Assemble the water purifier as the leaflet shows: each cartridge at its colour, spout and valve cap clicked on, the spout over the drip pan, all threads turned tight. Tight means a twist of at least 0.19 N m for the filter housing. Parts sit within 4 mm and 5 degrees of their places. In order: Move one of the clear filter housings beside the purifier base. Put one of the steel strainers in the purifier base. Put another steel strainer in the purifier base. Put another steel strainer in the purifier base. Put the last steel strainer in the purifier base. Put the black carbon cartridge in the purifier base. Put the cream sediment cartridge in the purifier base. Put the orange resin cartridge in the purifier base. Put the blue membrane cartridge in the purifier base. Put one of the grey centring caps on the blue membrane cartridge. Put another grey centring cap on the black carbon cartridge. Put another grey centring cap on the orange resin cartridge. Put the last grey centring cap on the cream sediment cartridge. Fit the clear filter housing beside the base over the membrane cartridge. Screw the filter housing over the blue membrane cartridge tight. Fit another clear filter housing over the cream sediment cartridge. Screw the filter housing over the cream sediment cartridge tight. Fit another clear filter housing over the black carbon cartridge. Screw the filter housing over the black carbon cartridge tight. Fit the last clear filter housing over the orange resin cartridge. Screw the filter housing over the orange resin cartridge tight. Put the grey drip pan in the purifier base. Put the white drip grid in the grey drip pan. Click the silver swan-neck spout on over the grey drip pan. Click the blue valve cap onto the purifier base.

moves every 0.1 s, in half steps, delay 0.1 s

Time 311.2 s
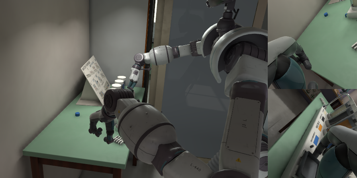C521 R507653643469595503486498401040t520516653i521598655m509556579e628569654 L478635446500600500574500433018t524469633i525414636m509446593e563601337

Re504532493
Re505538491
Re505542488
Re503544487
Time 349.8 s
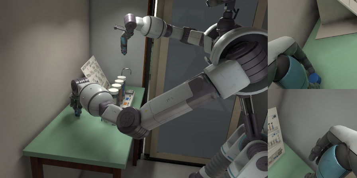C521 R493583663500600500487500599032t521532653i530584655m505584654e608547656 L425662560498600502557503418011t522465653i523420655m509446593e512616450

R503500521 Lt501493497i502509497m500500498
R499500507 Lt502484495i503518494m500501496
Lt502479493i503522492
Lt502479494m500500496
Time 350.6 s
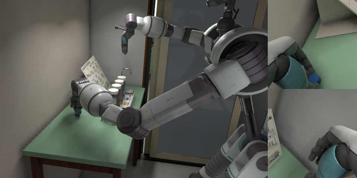C521 R493583666500600500486500599032t521532653i530584655m505584654e610547656 L425661560498600502557503418009t521464652i523422654m509446585e511616449

L503414505500498500500m500500496
L509396511498496499500
L513386519500494500500m500500496
L522394530500494500500
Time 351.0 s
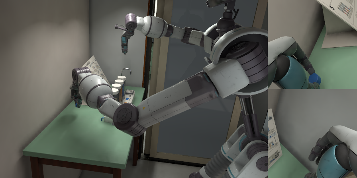C521 R493583666500600500486500599032t521532653i530584655m505584654e610547656 L427641562498600502559503419009t521464652i523422654m509446581e507610449

L530402545498494499500m500499498
L538410557498494499500
L548426569498494499500e490468550
R502500501 L558444580500494500500e493470553
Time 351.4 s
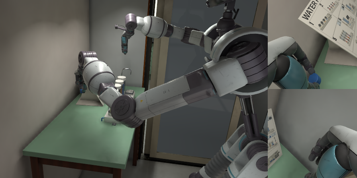C521 R493583666500600500486500599032t521532653i530584655m505584654e610547656 L434623573498600502562503422010t521464652i523422654m509445579e505604457

L564456585500494500500e484454542
L567462588500494500500e474434533
L571468583500494500500e469420529
L576472580500494500500e471416530
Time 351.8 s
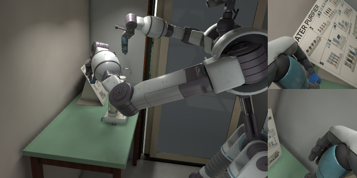C521 R493583666500600500486500599032t521532653i530584655m505584654e610547656 L448615591498600501566503425010t521464652i523422654m509445579e500592465

L580470576500494500500e475412531
L584470571501494498500e478408534
L589468565501494498500e484404536
L593470558501494498500e487400539
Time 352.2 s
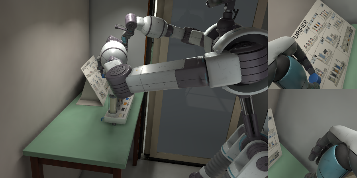C521 R493583666500600500486500599032t521532653i530584655m505584654e610547656 L465609606497600501570503428010t521464652i523422654m509445579e496573472

L597470553501494498500e493396542
L598472549500494497500e501402544
L599480545500494497500e512436550
Re500494500 L602498542498494499500e522478551
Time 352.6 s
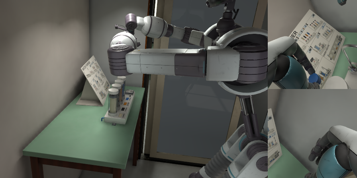C521 R493583666500600500486500599032t521532653i530584655m505584654e610547656 L485603616497600502573503432010t521464652i523422654m509445579e496554482

L595532538498494499500e526514549
L577560533500494500500e527532545
L557590523500494500500e528564532
L541602517500494500500
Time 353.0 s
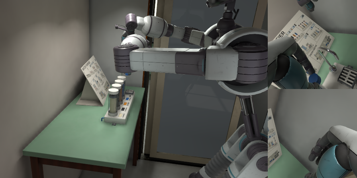C521 R493583666500600500486500599032t521532653i530584655m505584654e610546656 L502614623497600501576503435010t521464653i523422654m509445579e502561491

L528610511500494500500t504478494i503520494m500499500
L517610507500494500500e529584509
L510606504e530590502
L507596501500498500500e527578500
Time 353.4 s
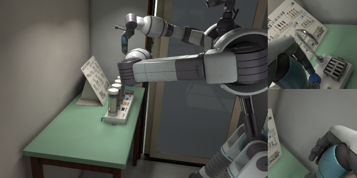C521 R493583666500600500486500599032t521532653i530584655m505584654e610546656 L506637625498600501578502438010t522463653i523421655m509444579e508578494

L503574500502498501500e525564496
L502552501e524558494
L500526500e515536495
hold
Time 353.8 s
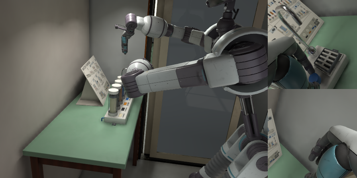C521 R493583666500600500486500599032t521532653i530584655m505584654e610546656 L506649625498600501579502439010t522463653i523421655m509444579e512589493

hold
hold
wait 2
L500504500
L500508500502500501500i504522493
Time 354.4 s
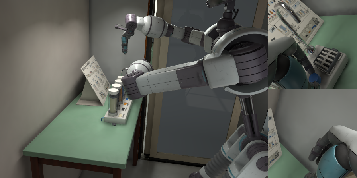C521 R493583666500600500486500599032t521532653i530584655m505584654e610546656 L506649625497600501579503439010t522463653i523421655m509444579e512589493

L500512500
L500510500
L500510500
L500510500
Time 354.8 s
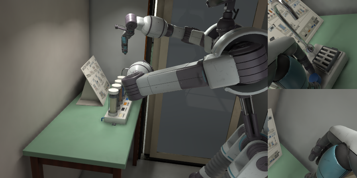C521 R493583666500600500486500599032t521532653i530584655m505584654e610546656 L506651625497600502579504439010t522463653i524421655m509444579e513591493

L500512500
L500512500
L500514500
L500518500
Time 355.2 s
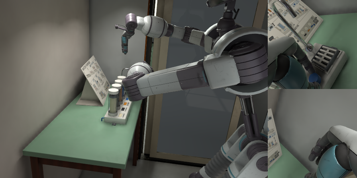C521 R493582666500600500486500599032t521532653i530584655m505584654e610546656 L506652625497600502579504439010t522463653i524422655m509444579e513591493

L500518500
L499502502500500500500
hold
hold
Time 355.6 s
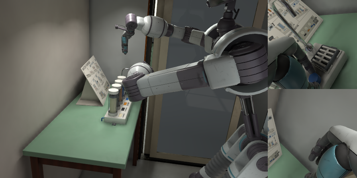C521 R493583666500600500486500599032t521532653i530584655m505584654e610546656 L506652625497600502579504439010t522463653i524422655m509444579e513592492

hold
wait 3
L500500500
L500498500
L500498500
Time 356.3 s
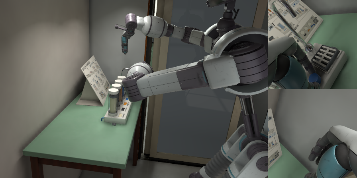C521 R493583666500600500486500599032t521532653i530584655m505584654e610546656 L506652625497600502579504439010t522463653i524422655m509444579e513592492

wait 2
L500502500t502489497i501511497
L500504500t499500500i500501500
Lt500501500i500499500
hold
Lt500501500i500499500
L500498500
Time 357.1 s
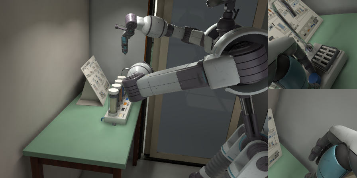C521 R493583666500600500486500599032t521532653i530584655m505584654e610546656 L506652625497600502579504439013t522466653i524420655m509444579e513592492

L500482500t500505500i499495500m500500501
L502460501t500509500i498490499m500501506
L508434499t500510500i498489499m500502509e487468502
L520416496t500506500i499493500m500502509e483460504
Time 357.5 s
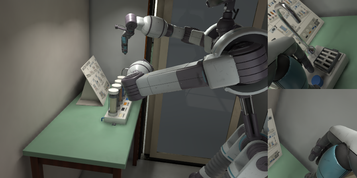C521 R493583666500600500486500599032t521532653i530584655m505584654e610546656 L507645625497600502579504439025t521473653i522411655m509446584e512589492

L529406494m500500507e485460505
L538412493m500499505e488466508
L539416495e492466509
L538426493m500500502e494466510
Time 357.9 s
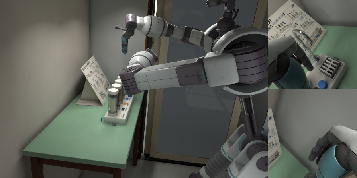C521 R493583666500600500486500599032t521532653i530584655m505584654e610546656 L514626624496600503579505439029t521476653i522408655m509445592e509581493

L531442495e489454509
L522462496e486446509
L510480498e490460505
hold
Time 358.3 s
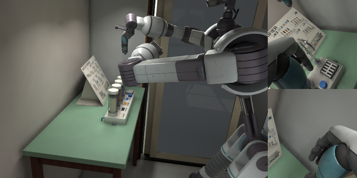C521 R493583666500600500486500599032t521532653i530584655m505584654e610546656 L519617623496600503579505439029t521476653i522408655m509446593e507572494

hold
hold
R500500500 L509496487t500501500i499499499
L524492470t500505500i499495499
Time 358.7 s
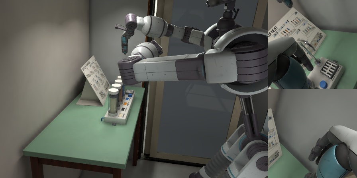C521 R493583666500600500486500599032t521532653i530584655m505584654e610546656 L519617622497600502579504439029t521476653i522408655m509446593e506572494

L538488451t500507500i499493500
L547484437
L547484435e482500469
L546484442e484496476
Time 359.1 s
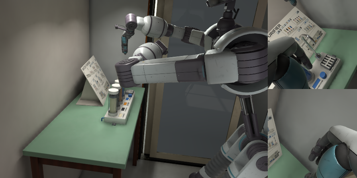C521 R493583666500600500486500599032t521532653i530584655m505584654e610546656 L528614611496600503579505439038t521482653i521401655m509446593e503574487

L535488454
L526494467
L513496482
hold
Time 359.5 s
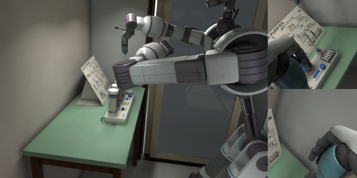C521 R493583666500600500486500599032t521532653i530584655m505584654e610546656 L533612603496600503579505439039t521483653i521401655m509446593e501574484

hold
hold
hold
hold
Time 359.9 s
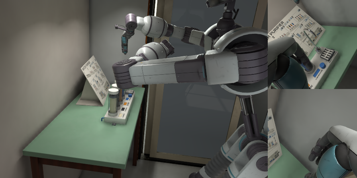C521 R493583666500600500486500599032t521532653i530584655m505584654e610546656 L534612603497600502579504439039t521483653i521401655m509446593e501574484

hold
hold
hold
hold
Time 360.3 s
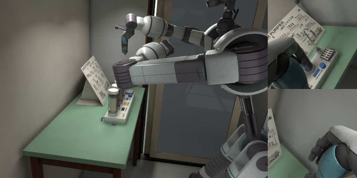C521 R493583666500600500486500599032t521532653i530584655m505584654e610546656 L533612603497600502579504439039t521483653i521401655m509446593e501574484

hold
hold
hold
hold
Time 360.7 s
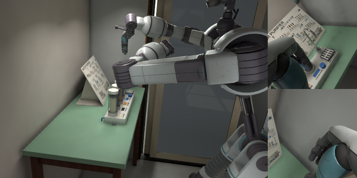C521 R493583666500600500486500599032t521532653i530584655m505584654e610546656 L533612603497600502579504439039t521483653i521401655m509446593e501574484

done
